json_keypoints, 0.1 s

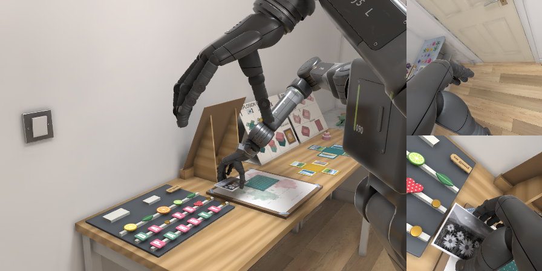R 310 -499 70, 1 0 -100, 77 -64 1, 76, tips 15 3 124, 21 94 126, 4 94 125, -13 94 122, -27 90 109. L 418 284 495, 0 0 -100, -100 0 0, 96, tips 15 12 123, 21 -106 124, 4 -106 125, -13 -107 122, -28 -104 102. Base. Camera 473 798 609, -4 -96 -27, -100 5 0
{"right": {"points": [309.2, -498.7, 189.8, 273.3, -468.1, 69.5, 346.6, -529.5, 70.0], "thumb": [15.5, 3.0, 124.2], "index": [20.9, 93.5, 125.9], "middle": [3.9, 93.8, 125.2], "ring": [-12.7, 93.5, 121.5], "little": [-27.3, 89.8, 109.0]}, "left": {"points": [418.0, 283.8, 614.7, 360.0, 283.7, 494.7, 476.0, 283.7, 494.7], "thumb": [15.0, 12.0, 123.1], "index": [21.1, -105.7, 124.2], "middle": [4.0, -106.2, 125.3], "ring": [-12.5, -106.9, 121.5], "little": [-28.1, -104.4, 102.2]}, "base": [0.0, 0.0, 0.000]}

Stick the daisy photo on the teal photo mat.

{"right": {"points": [261.0, -529.0, 188.4, 230.3, -503.0, 68.3, 292.3, -554.9, 68.4], "thumb": [15.4, 16.7, 124.2], "index": [20.9, 88.0, 126.5], "middle": [3.9, 90.1, 125.1], "ring": [-12.6, 90.8, 122.1], "little": [-27.5, 90.7, 108.7]}, "left": {"points": [417.9, 283.7, 614.7, 360.0, 283.7, 494.7, 476.0, 283.7, 494.8]}, "base": [0.1, -0.1, 0.000]}
